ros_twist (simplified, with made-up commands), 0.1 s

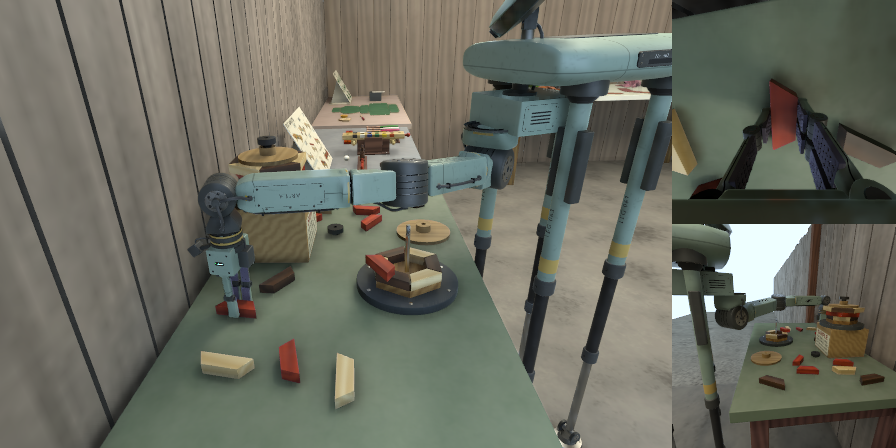R 901 139 24, 0 0 -100, -48 -88 0, 29. Base. Camera 882 895 531, -24 -88 -42, -96 28 -4

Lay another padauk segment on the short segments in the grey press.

twist: {linear: {x: -0.022, y: 0.004, z: 0.129}, angular: {x: 0.00, y: 0.00, z: 0.00}}
gripper: {position: 0.021}
cmd_vel: {linear: {x: 0.000, y: 0.000}, angular: {z: 0.00}}
